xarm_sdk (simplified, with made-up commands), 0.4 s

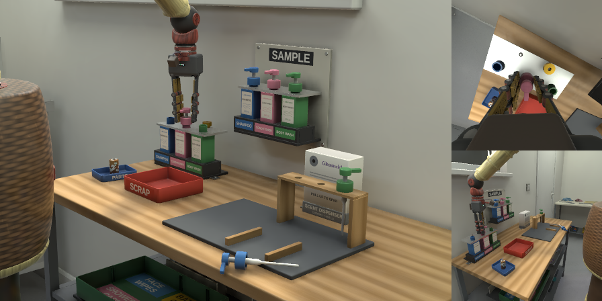R 688 412 166, 1 0 -100, 69 -73 1, 33. Base. Camera -69 -1326 517, 44 87 -23, 89 -45 1
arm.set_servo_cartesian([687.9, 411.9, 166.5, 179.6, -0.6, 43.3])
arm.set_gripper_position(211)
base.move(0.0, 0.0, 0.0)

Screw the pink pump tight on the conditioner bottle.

arm.set_servo_cartesian([687.3, 411.1, 165.0, 180.1, -0.2, -7.1])
arm.set_gripper_position(164)
base.move(-0.1, 0.0, 0.0)
